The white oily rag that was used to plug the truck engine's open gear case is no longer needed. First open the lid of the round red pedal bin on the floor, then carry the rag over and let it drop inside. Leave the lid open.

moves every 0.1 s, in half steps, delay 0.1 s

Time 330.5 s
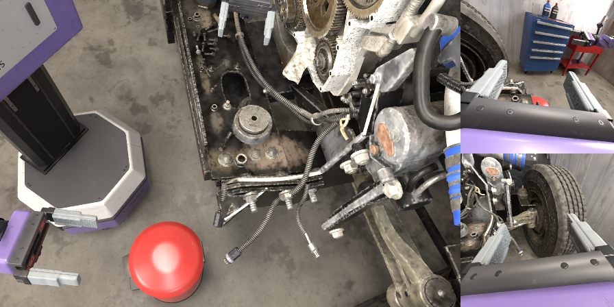C566 R455662277599507492494473404094e316651277 L522657394488508401401496512094e474590456

hold
L502500499500498500500
L512506497503492503500
L531514490508480507500
L553528487515464513500
L576546488522448521500
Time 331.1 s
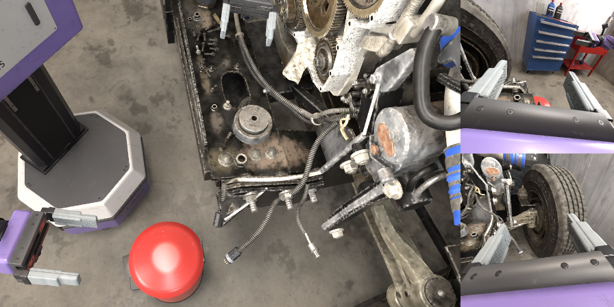C566 R455662277599507492494473404094e316651277 L526660393498511401400492501094e474589455

L595566496529432526500
L606586516538420531500
L608604539544410535500
L599618569552404538500
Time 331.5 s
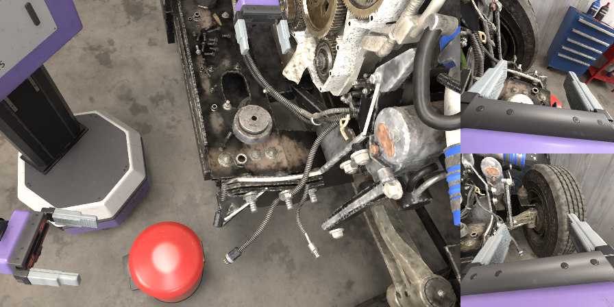C566 R455662277599507492494473404094e317651277 L542672395533532411411480460094e474588447

L581624595555400539500
L556622619558400540500e487490414
L527614633555406539500e485494419
L502598635551414536500e486498425
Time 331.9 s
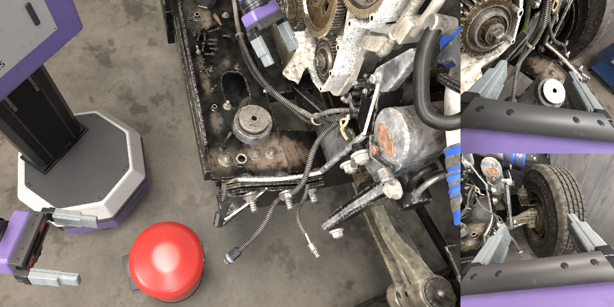C566 R455662277599507492494473404094e317651277 L551688409558559443442481421094e473586435

L484580628545424532500e487500433
L474560608538438527500e488500444
L474542582530452522500e491502456
L480526553519470513500e493502470
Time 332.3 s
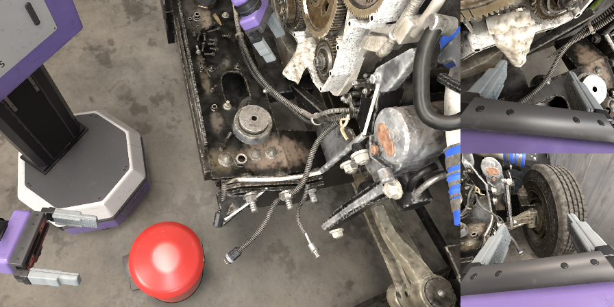C566 R455662277599507492494473404094e317651277 L548699426561576479475493403094e471586426

hold
hold
hold
L499502503501498502500
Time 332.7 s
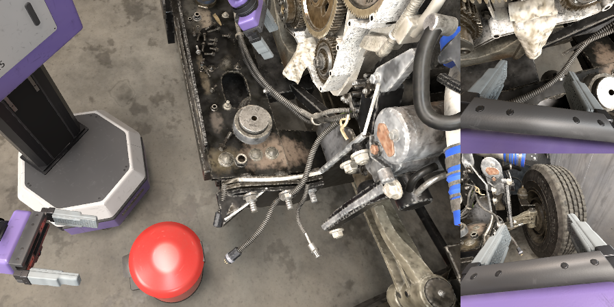C566 R455662277599507492494473404094e316651277 L547701430560579487482497402094e471587424

hold
hold
R500532496504498509472 L500500500500500500500
R500566489507496521460
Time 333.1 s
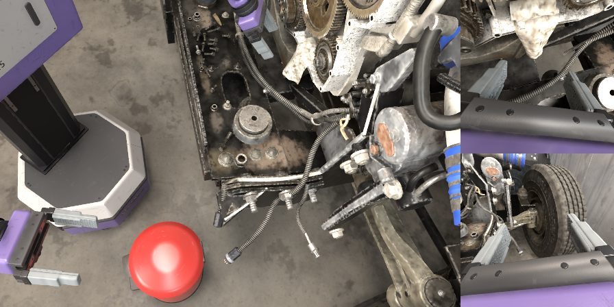C566 R455662277599508492495473404087e317651277 L547701430559579487483497401094e471587424

R503608483513494534460
R504636480516494541460
R507652481519494546463
R507662481519494546482 L500500500
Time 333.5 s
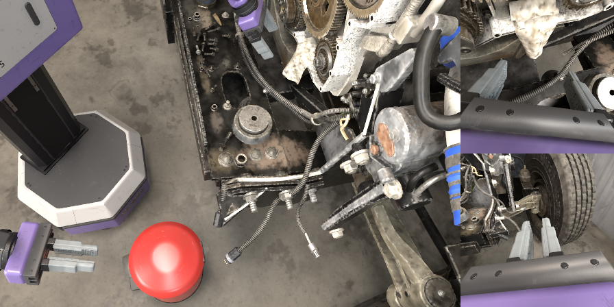C566 R455680275596526497502480402010e321645273 L547701430560579487483497402094e471587424

R504664485519496546500
R501666488518498545500
R498666495516500541500
R495664498515502537500
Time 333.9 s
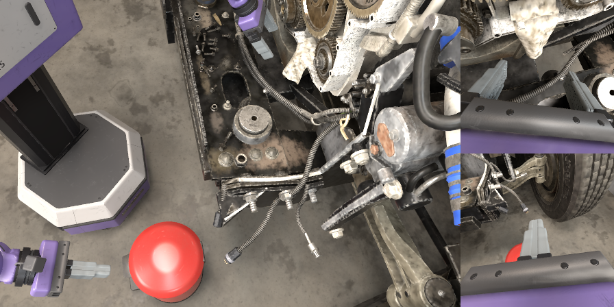C566 R456708272586550502508492401000e333639267 L547701430560579487483497402094e471587424

R491662504512504532500
R489660509512508527500
R483660516511510524500
R479658521510512522500
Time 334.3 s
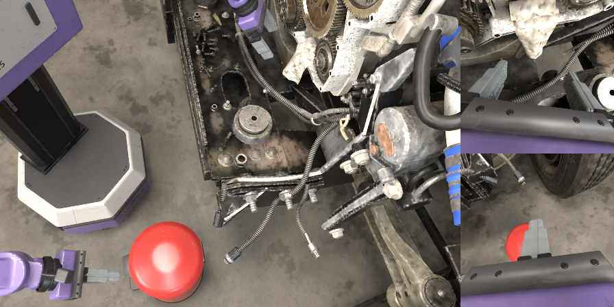C566 R454730273579561503506498400000e345645264 L547701430560579487483497402094e471587424

R472656526507514521500
R467654528506516519500
R460650533505518515500
R455646536504518514500
